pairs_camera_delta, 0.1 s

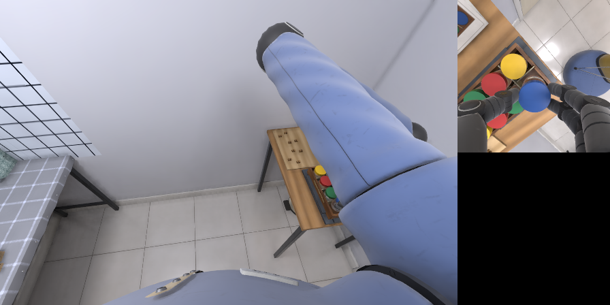R 482 199 801, -1 62 78, -61 61 -50, 44, tips 0 -34 176, 15 32 178, -15 33 178. Base. Camera 890, 0 -61 -79

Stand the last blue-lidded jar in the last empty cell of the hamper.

position x=+1 y=-2 z=+1 rotation rx=-0.1 ry=+0.0 rz=+0.0 grip=-15 thumb thumb_x=+0 thumb_y=+23 thumb_z=-7 index index_x=+0 index_y=-17 index_z=-5 middle middle_x=+0 middle_y=-20 middle_z=-5 | base forward=+0 left=+0 turn_left=+0.0
